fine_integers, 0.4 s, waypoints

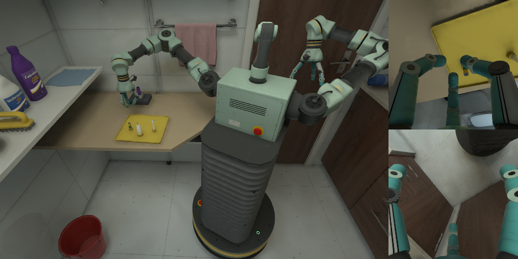R 334 -170 289, -24 -17 -96, 63 72 -29, 142, tips 0 -82 147, 71 41 147, -71 41 147. L -83 669 131, 1 3 -100, 60 -80 -2, 26, tips 0 21 147, 18 -10 147, -19 -11 147. Base. Camera -754 -175 768, 65 40 -64, 51 -86 -2
33400,-16985,28911,-10599,-27560,3716,14210,0,-8182,14668,7071,4081,14673,-7071,4081,14674,-8304,66919,13140,-29556,-9890,-270,2649,0,2119,14656,1829,-1050,14666,-1864,-1062,14671,0,0,0

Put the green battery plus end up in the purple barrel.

33411,-16979,28904,-10597,-27564,3722,14210,0,-8180,14669,7067,4079,14675,-7068,4079,14675,-15398,62515,11497,-29734,-10075,37,2686,0,2127,14655,1851,-1036,14681,-1860,-1118,14694,-16,1,0
